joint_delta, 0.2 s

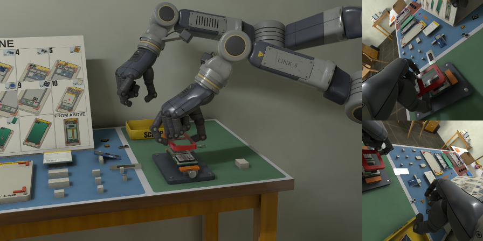R joints 33 78 -60 44 83 -72 -39, 682 -256 100, 0 1 -100, 74 67 0, 29, tips 16 16 107, 16 77 108, 6 43 74, -10 40 66, -22 39 59. L joints -58 62 49 64 -56 -72 20, 601 -65 55, 1 0 -100, -99 -13 -1, 28, tips 16 -17 109, 16 -77 109, 6 -45 63, -10 -43 55, -22 -42 50. Torso joints 490. Camera 704 916 375, -10 -96 -26, -99 11 -1

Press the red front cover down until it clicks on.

R494504504482505494481501t500500500i500500500m500500499r500500500l500500500 L491490502502502502513485t500491498i502509498m500500500r500500500l500500500
